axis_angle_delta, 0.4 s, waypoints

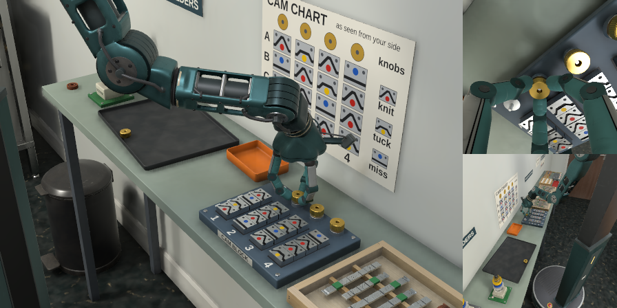R 513 48 48, 2 0 -100, -53 -85 -1, 20, tips 0 -19 152, 16 9 152, -15 9 151. Base. Camera 462 -976 729, -7 86 -50, 100 7 -1

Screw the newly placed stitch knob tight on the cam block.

position: 0.0 0.0 0.1; rotation: 0.00 0.03 -1.00 42.9; gripper: 0.5; thumb: 0.0 1.3 -0.6; index: -1.7 -1.0 -1.0; middle: 1.6 -1.0 -0.9
base: 0.0 0.0 0.0
